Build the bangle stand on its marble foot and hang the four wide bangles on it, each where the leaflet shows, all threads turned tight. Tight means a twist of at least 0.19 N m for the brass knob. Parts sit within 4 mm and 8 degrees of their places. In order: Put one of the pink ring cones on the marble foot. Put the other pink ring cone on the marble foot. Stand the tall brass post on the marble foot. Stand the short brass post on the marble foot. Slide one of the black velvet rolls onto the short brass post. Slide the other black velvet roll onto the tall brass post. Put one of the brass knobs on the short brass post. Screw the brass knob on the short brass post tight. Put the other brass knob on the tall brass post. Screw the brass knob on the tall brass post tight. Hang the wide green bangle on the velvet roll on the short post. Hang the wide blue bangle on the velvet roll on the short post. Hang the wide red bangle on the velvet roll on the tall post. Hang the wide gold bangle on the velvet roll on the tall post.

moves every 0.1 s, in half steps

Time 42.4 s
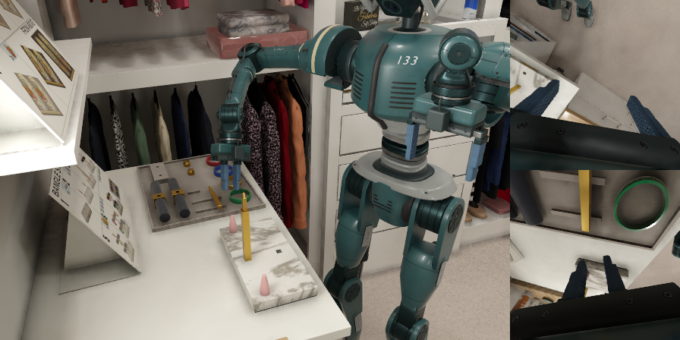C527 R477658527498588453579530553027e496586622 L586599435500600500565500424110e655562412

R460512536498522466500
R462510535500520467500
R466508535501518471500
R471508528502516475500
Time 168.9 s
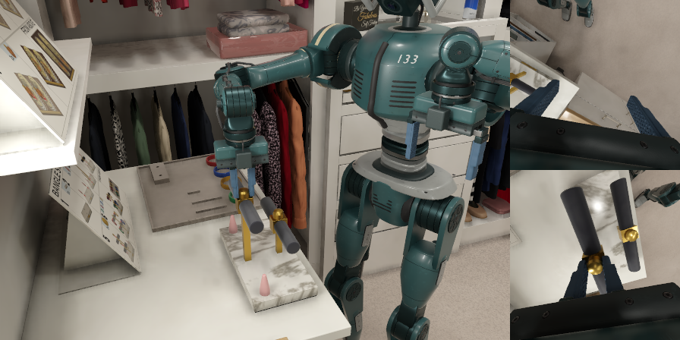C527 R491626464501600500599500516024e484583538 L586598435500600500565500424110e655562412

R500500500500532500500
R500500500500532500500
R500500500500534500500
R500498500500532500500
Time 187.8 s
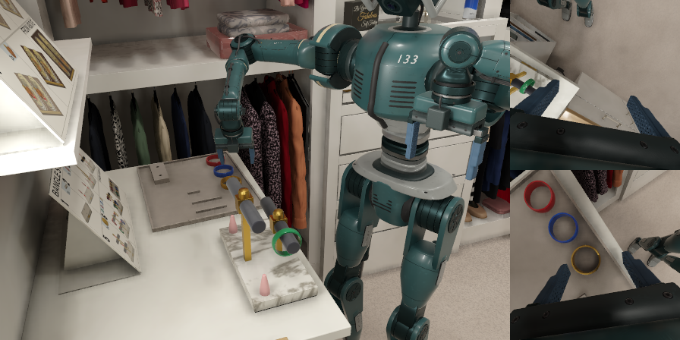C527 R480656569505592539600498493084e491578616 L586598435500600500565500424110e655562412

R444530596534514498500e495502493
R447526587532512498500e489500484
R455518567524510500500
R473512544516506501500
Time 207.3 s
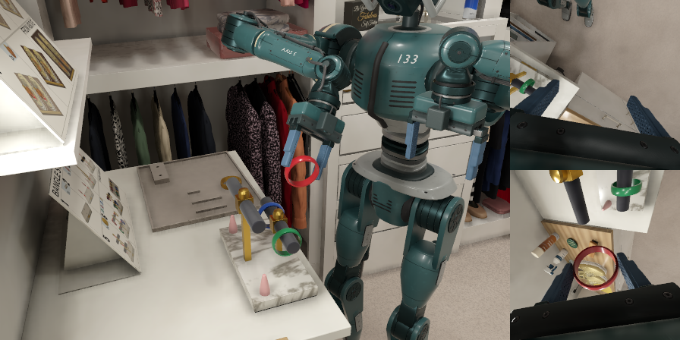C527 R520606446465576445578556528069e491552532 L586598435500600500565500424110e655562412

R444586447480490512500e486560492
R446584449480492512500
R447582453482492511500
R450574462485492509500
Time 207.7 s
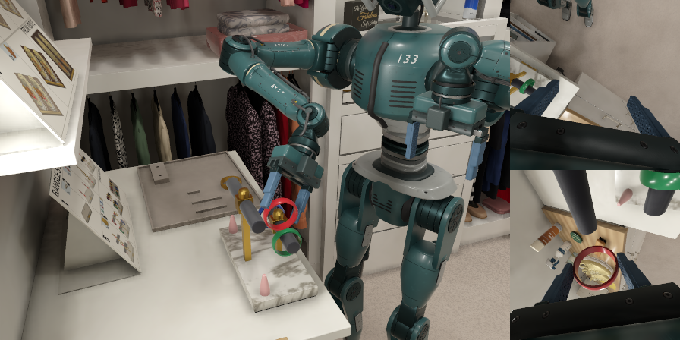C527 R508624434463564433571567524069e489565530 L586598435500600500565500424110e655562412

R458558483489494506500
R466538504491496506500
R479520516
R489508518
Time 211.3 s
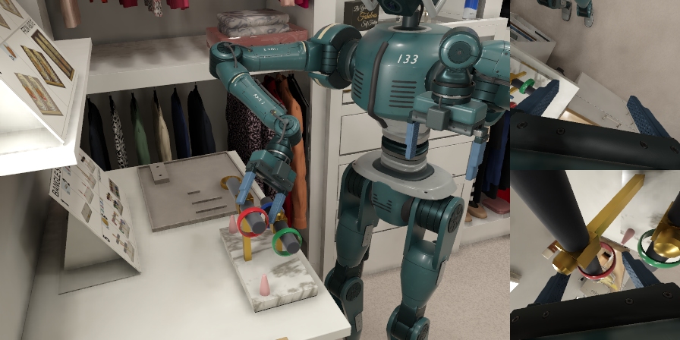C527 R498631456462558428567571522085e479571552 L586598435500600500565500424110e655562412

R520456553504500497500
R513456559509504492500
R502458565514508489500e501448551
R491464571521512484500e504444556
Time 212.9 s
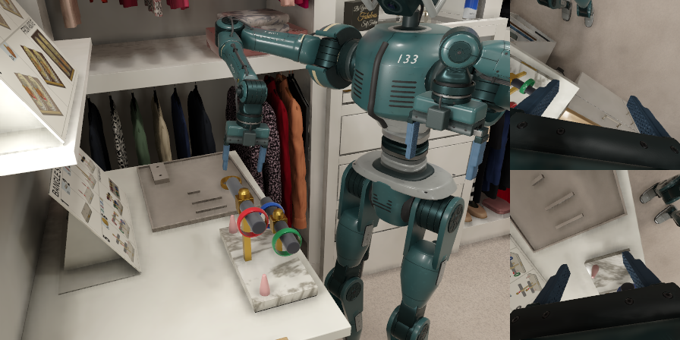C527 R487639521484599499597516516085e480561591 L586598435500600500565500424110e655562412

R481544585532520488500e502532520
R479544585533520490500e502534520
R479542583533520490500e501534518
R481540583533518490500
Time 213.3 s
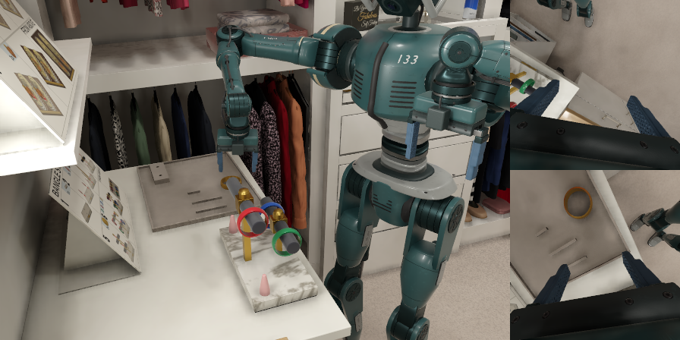C527 R483649539495597524600505503085e481568596 L586598435500600500565500424110e655562412

R481540583533518492500e501530506
R479540585535518493500e499530506
R480538581533518494500
R482536577531516494500
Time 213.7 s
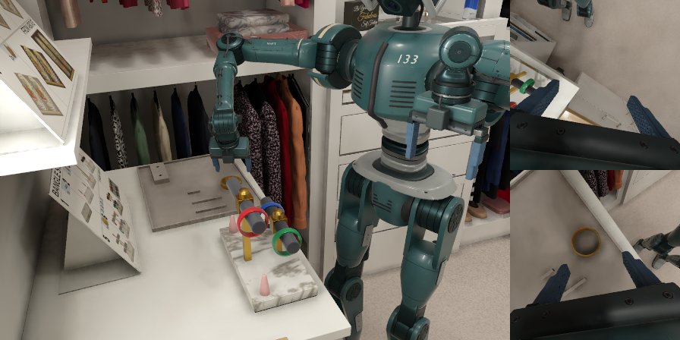C527 R479657557505588547600499490085e481574597 L586598435500600500565500424110e655562412

R484532568528514497500
R487524549522510498500
R491514530514506499500
R497506515
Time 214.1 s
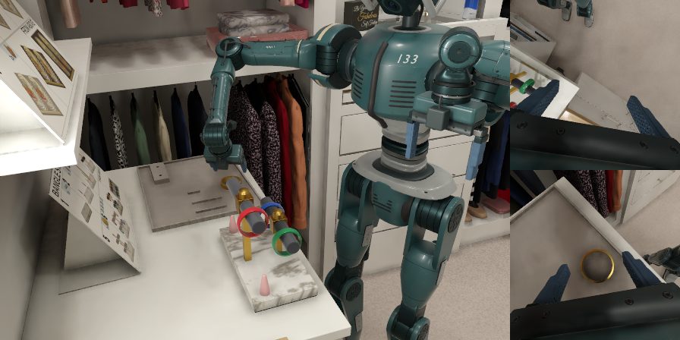C527 R476662568511579560598499482085e480577596 L586598435500600500565500424110e655562412

hold
R500500500500500500500
hold
R500502498
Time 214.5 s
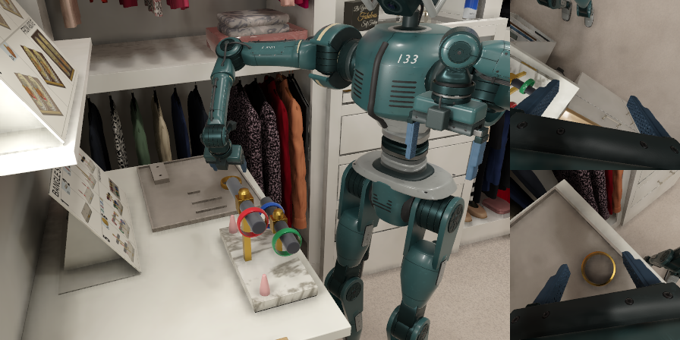C527 R476663568511579560598500482085e480577596 L586598435500600500565500424110e655562412

R500508500
R498516500
R498528500e499520492
R498540498e501528492
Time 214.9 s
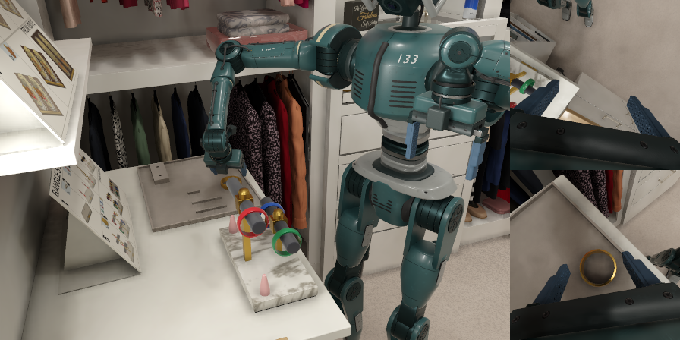C527 R475667568511579561598500482085e480579595 L586598435500600500565500424110e655562412

R500542500e498524488
R500538500
R500528500
R500516498
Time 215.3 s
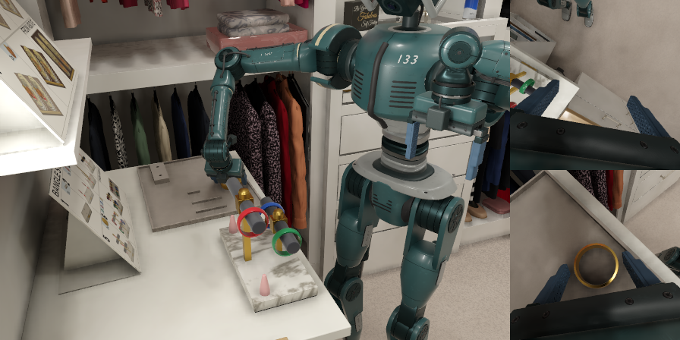C527 R475674568511579561598500482085e480583592 L586598435500600500565500424110e655562412

R500508500
hold
hold
R500498500500502500460
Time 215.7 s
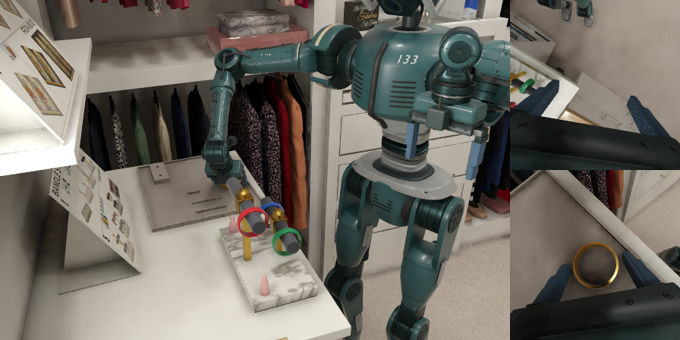C527 R475675568511579560598500482085e479584591 L586598435500600500565500424110e655562412

R500498500500502500460
R500500500500500500460
R500500500500500500460
R500500500500500500490
R500500500500500500490
R500500500500500500490
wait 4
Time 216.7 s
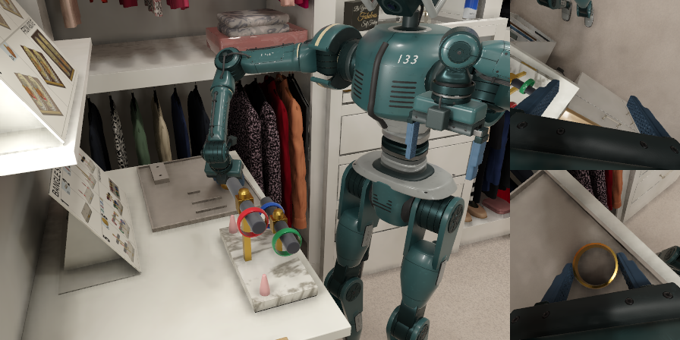C527 R475675568512579560598500481069e480584591 L586598435500600500565500424110e655562412

R500494500
R500484500
R500468500
R500454498
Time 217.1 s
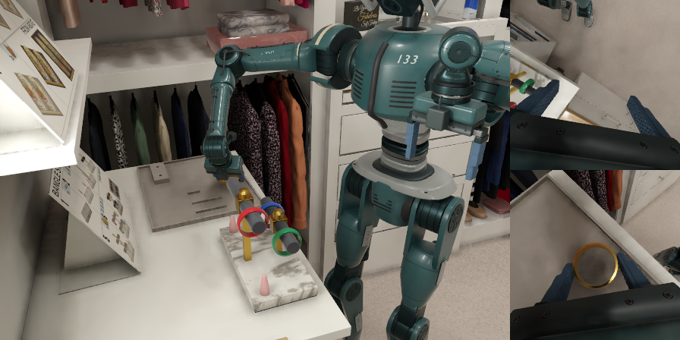C527 R475670568512579560598500481069e480582593 L586598435500600500565500424110e655562412

R499446494496500499500
R502444487493500495500
R504450477488502490500
R504458465481502487500
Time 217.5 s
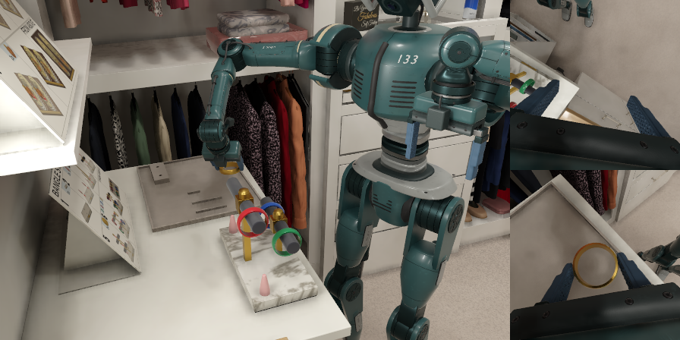C527 R476659564516583554598494481069e481578598 L586598435500600500565500424110e655562412

R504470455475502484500
R504478446470502481500e503488504
R506482442466502480500e500490502
R505482440464502482500
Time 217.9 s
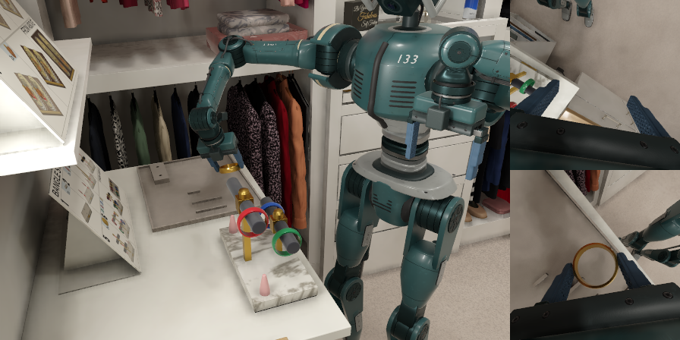C527 R477654553528590534596476484069e482576600 L586598435500600500565500424110e655562412

R505480440466502482500
R505480440464502482500
R505480440465502484500
R503478440465502486500
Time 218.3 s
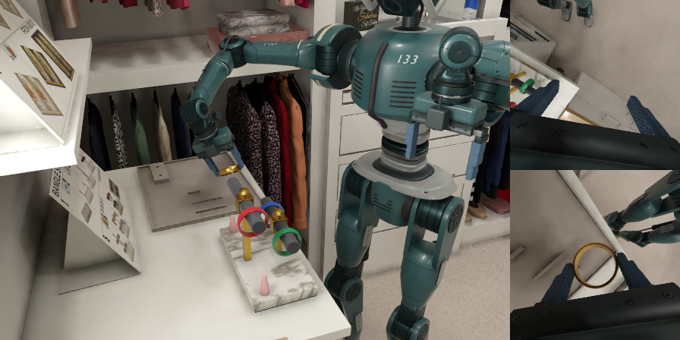C527 R478649540540591510592461491069e482576601 L586598435500600500565500424110e655562412

R505478440463502486500
R503478440463502486500
R503476440463502486500
R503476438461504489500
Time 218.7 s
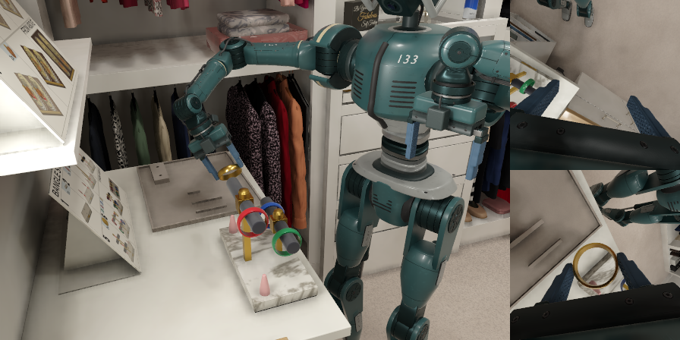C527 R479644527549586485587451502069e482577601 L586598435500600500565500424110e655562412

R503476438461504489500
R503474440462504491500e500504498
R503474440462504491500e500504498
R503474440462504493500
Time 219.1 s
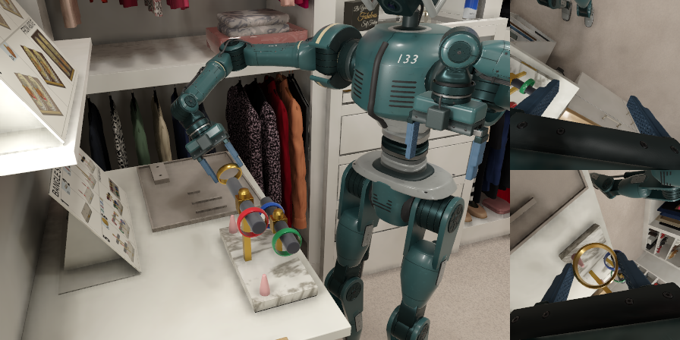C527 R480639514554575461584447514069e482579601 L586598435500600500565500424110e655562412

R501474441462504493500
R501474441462504493500
R504476442466506494500
R504480446473506497500
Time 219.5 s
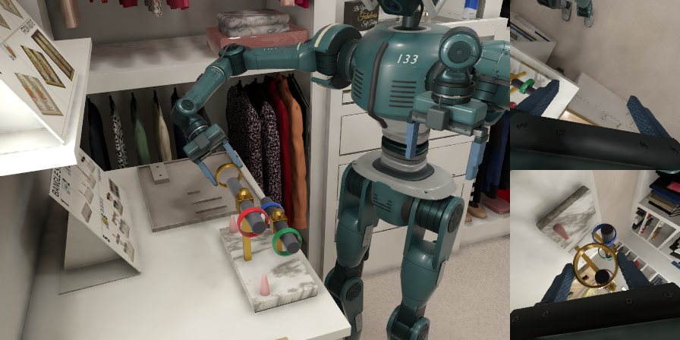C527 R480633502555559442582448525069e482582599 L586598435500600500565500424110e655562412

R505484452479504498500
R507490460486502499500
R507496472
R505500485
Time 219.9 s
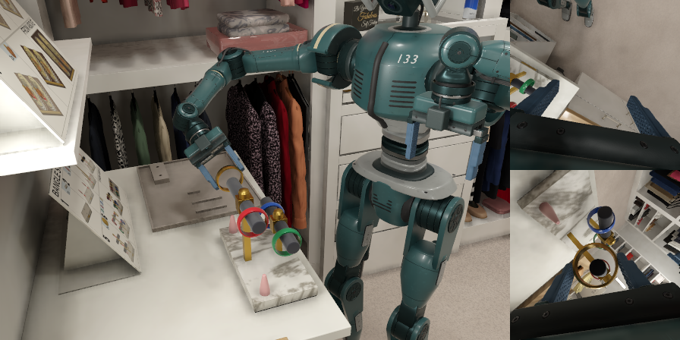C527 R482632494555554436582450528069e481584596 L586598435500600500565500424110e655562412

R503500493
hold
hold
R501500496
R504500487
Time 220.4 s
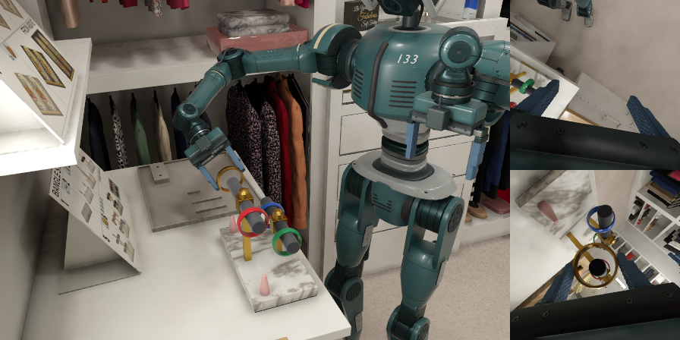C527 R482632493555554436582450528069e481584595 L586598435500600500565500424110e655562412

R506500477e492494479
R510502466
R514502457
R518504452
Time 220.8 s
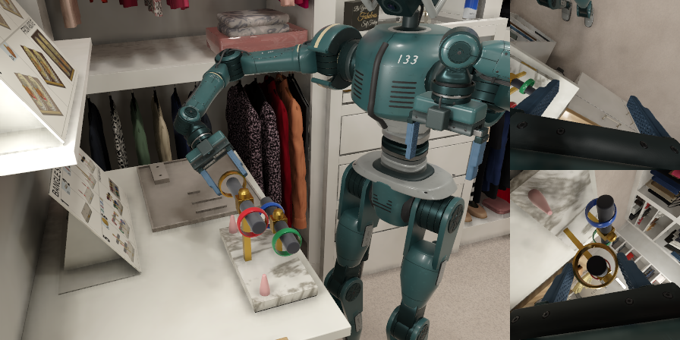C527 R484632486555554436582450528069e479584590 L586598435500600500565500424110e655562412

R514506457
R512508465
R506510479
R504510489
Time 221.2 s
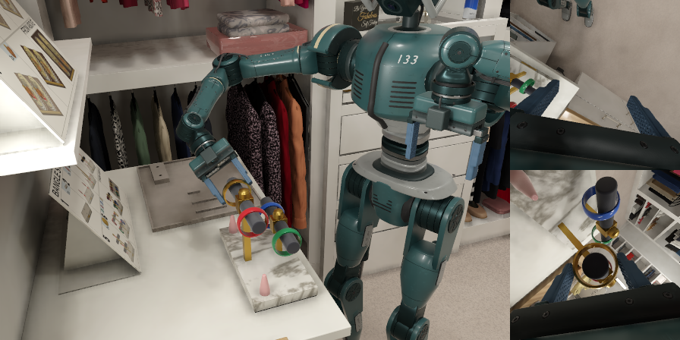C527 R487634479555554436582450528069e478586583 L586598435500600500565500424110e655562412

R501508496
R500506498
hold
hold
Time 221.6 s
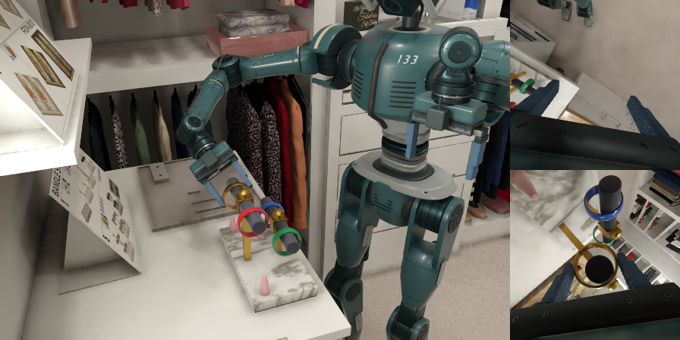C527 R487635478555554436582450528069e478587583 L586598435500600500565500424110e655562412

hold
R500500500500500500513
hold
hold
hold
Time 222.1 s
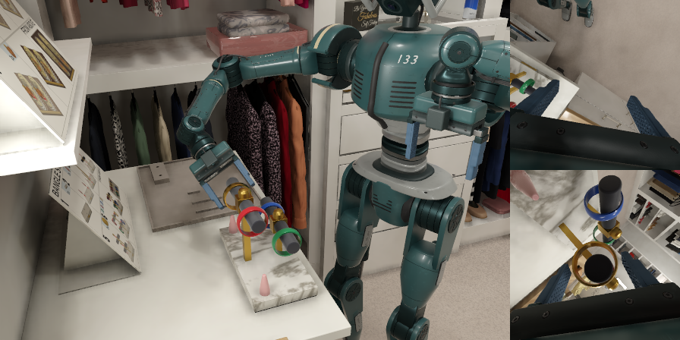C527 R487635478555554436582450528082e478587583 L586598435500600500565500424110e655562412

hold
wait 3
R500500502
R495494507
R487486517
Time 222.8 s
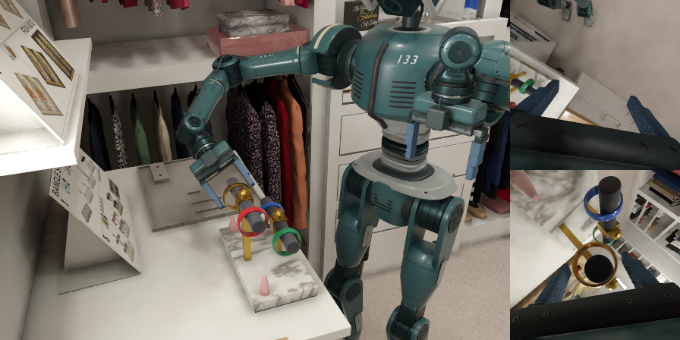C527 R486635479555554436582450528082e478587583 L586598435500600500565500424110e655562412

R476472527
R468464538e505478530
R469456542
R475452541
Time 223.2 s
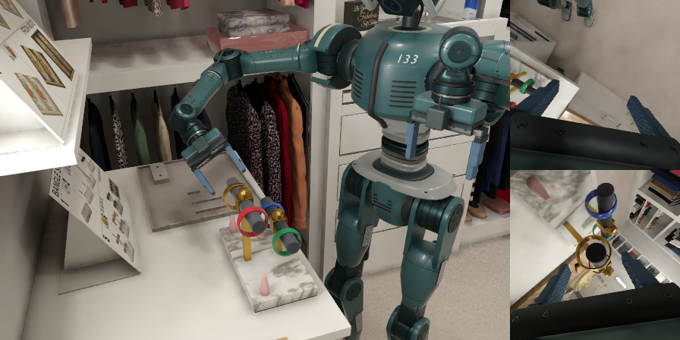C527 R481627486555554436582450528082e479583589 L586598435500600500565500424110e655562412

R501440536
R530436531
R558446528
R572468525
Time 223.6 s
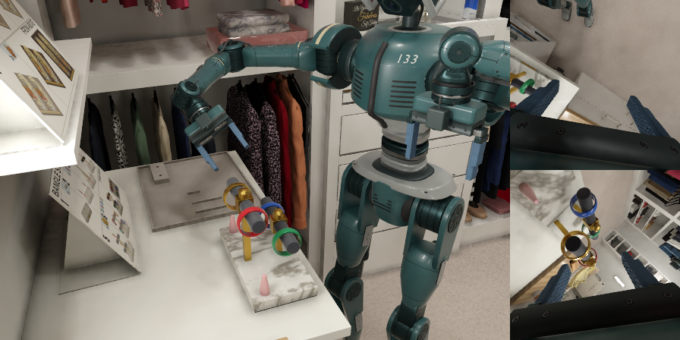C527 R486615493555554436582450528082e481578599 L586598435500600500565500424110e655562412

R562490519e514488534
R545502512
R521504506
R507504503
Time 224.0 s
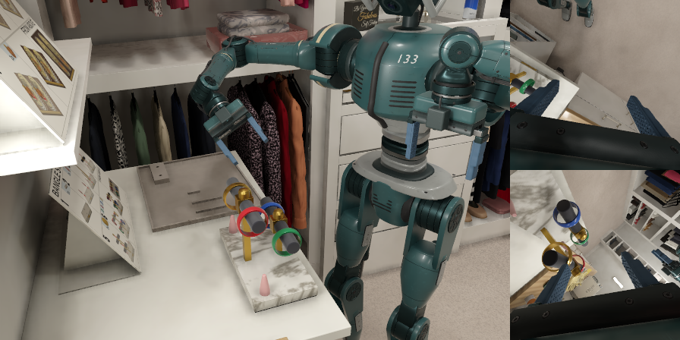C527 R496614497555554436582450528082e484577604 L586598435500600500565500424110e655562412

hold
hold
R503482506
R506460513
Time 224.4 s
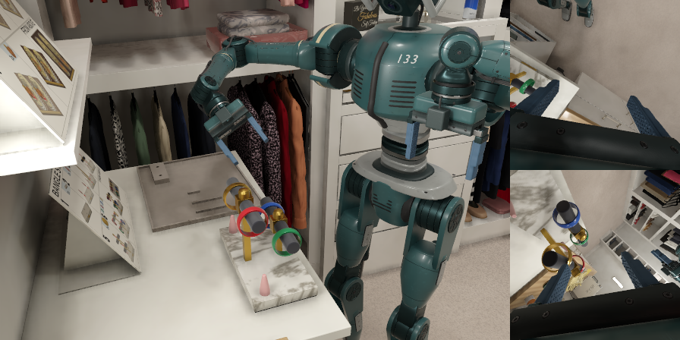C527 R496613497555554436582450528082e484577604 L586598435500600500565500424110e655562412

R510432521
R515416526
R513424524
R509448517
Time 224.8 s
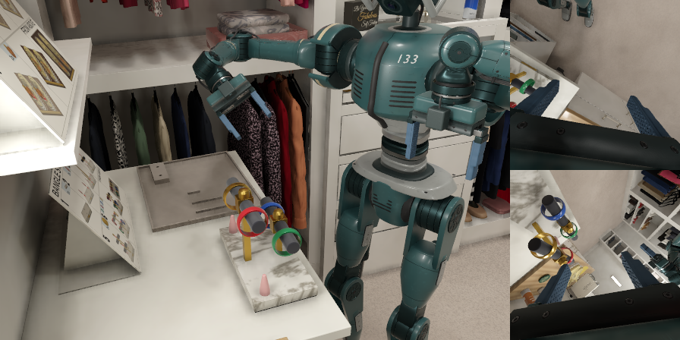C527 R499598502555554436582450528082e487574610 L586598435500600500565500424110e655562412

R505474507500500500500
hold
R500498500
hold
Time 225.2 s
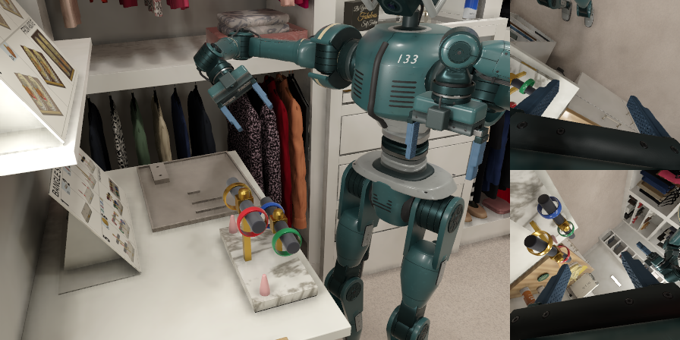C527 R499595503555554436582450528082e487573610 L586598435500600500565500424110e655562412

hold
hold
hold
hold
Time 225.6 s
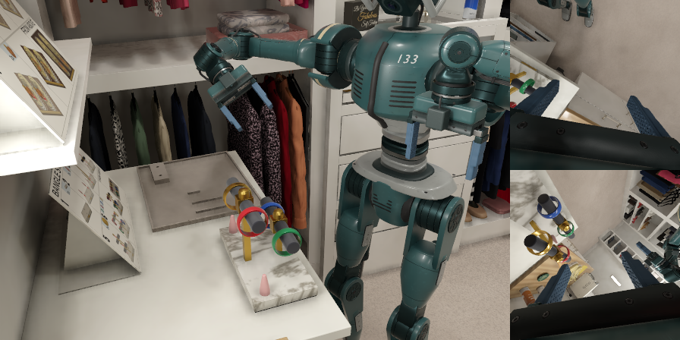C527 R499595503555554436582450528082e487573610 L586598435500600500565500424110e655562412

hold
hold
hold
hold
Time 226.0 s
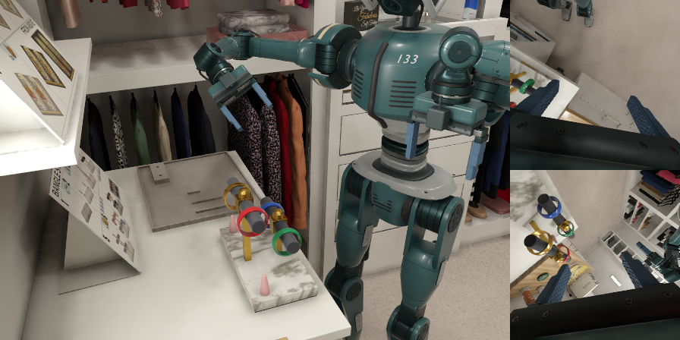C527 R499595503555554436582450528082e487573610 L586598435500600500565500424110e655562412

done
